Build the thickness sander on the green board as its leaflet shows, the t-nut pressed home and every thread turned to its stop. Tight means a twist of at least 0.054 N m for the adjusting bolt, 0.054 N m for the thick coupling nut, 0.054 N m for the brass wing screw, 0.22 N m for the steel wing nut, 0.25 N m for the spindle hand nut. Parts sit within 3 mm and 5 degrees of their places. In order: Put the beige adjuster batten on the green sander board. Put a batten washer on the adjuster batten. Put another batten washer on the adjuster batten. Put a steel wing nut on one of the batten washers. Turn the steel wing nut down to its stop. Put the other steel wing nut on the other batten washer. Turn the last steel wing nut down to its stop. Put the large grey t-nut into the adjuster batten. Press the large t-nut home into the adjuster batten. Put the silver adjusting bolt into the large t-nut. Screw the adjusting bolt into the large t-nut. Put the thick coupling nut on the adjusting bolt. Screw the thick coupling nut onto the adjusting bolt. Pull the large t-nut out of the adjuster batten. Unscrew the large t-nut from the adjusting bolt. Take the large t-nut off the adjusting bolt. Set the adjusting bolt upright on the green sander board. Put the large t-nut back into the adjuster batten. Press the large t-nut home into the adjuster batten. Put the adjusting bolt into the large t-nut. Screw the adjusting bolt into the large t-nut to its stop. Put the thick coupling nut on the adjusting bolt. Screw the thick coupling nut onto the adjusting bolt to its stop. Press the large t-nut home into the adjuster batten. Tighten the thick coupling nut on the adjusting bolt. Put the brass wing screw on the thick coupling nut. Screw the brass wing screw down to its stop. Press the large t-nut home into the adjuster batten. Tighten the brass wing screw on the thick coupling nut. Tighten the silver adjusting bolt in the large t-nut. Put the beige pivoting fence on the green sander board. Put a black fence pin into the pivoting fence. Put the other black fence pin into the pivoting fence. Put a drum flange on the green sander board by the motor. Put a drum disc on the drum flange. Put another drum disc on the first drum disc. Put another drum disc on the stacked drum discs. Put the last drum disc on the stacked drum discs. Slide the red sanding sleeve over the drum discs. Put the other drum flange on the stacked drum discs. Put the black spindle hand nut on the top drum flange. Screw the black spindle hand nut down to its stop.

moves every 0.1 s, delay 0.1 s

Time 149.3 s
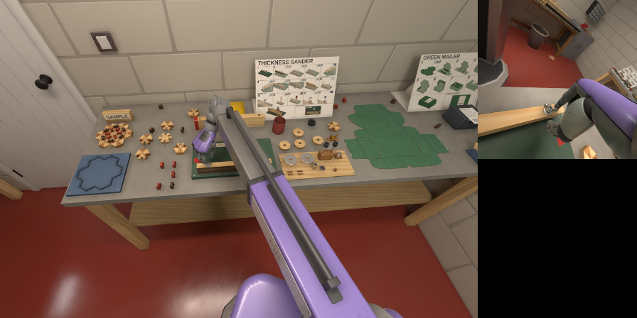C552 R462683391500600500434500425011t515527622i515570623m507536587r491531578l482532570e486630391

R513500505500546500500
R510500504500532500500i499494500
Ri499491499
Ri499488499
Ri499486499
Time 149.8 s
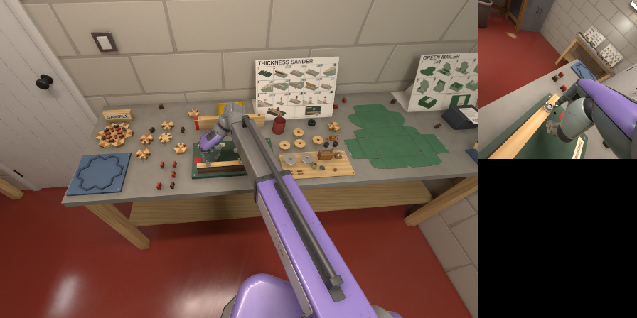C552 R465683392499600499406499466014t515527622i516576623m507536587r491531578l482532570e498631382

Ri499484499
R501500503501493499500i499483498
R498500504501477499500i500483498
R495500505500463500500i500482498
R493500505500457500500i501482498
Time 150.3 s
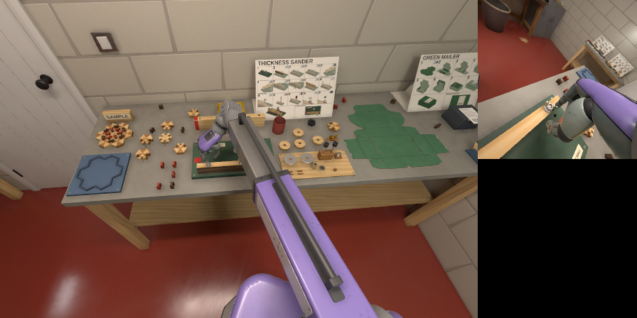C552 R464683392500600500415500447012t515527622i514572623m507536587r491531578l482532570e496630385

R495495504500466500500i501484497
R499488503500482499500
R501486502i501486497
R503491501
Ri498507502
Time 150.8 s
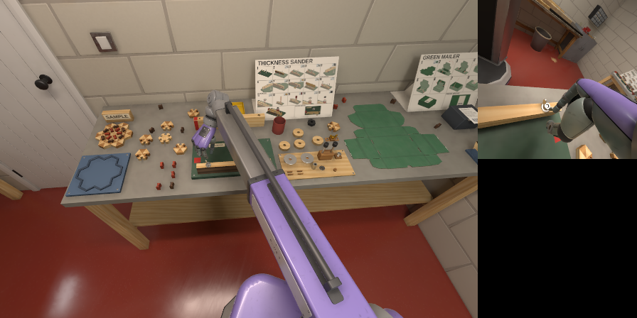C552 R462679393500600500442500419004t515527622i517556621m507536587r491531578l482532570e485628394

R501499499500500500500i498512503
hold
Ri499506501
Rt500496501i499508501
R500499499t500485502i500518500
